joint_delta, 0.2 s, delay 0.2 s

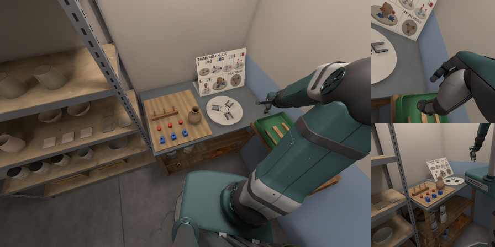R joints 20 17 124 -2 -10, 544 -169 275, 3 -12 -99, 98 -21 6, 28, tips 15 17 124, 16 76 125, 6 44 74. Torso joints 732. Camera 8 185 869, 52 9 -85, 17 -99 0

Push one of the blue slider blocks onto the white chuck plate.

R386466590416421502t500498500i499502500m500500501
